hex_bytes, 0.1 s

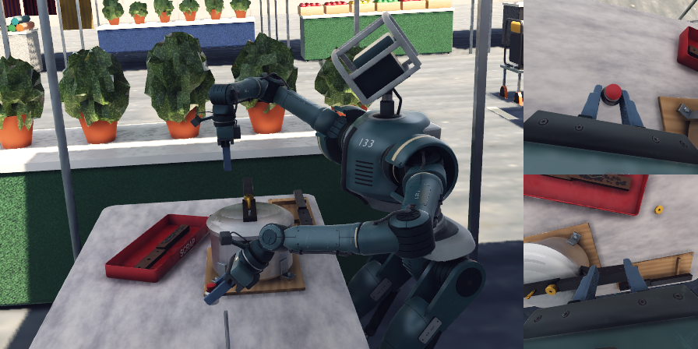R -129 551 1897, 1 100 0, -7 0 100, 44. L -151 713 1386, -74 67 7, 9 0 100, 31. Base. Camera 793, -1 30 96, 100 5 0

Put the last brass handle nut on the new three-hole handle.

83393982180180169699D800800800800800800FFC800800800
